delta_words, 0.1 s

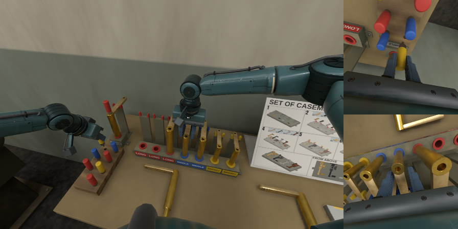R 60 418 382, -1 100 -1, -97 -1 24, 34. L -301 450 394, 11 90 42, -97 1 24, 20. Base. Camera 571, 0 64 77, 100 0 0

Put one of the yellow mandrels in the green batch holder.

R near 1 tipaway 0 L right 28 up 49 near 22 cw 3 tipleft 1 close 19 B500500500
